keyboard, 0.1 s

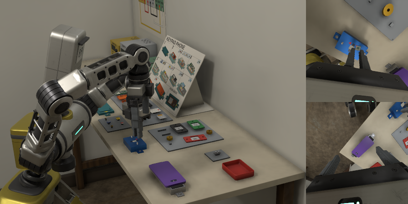R -70 638 1520, 0 100 0, 24 0 97, 110. L -99 822 1789, 0 100 0, 68 0 -73, 15. Base. Camera 873, -2 36 93, 100 5 0

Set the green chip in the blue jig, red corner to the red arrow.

L> a5 f5 w1 e5 x1
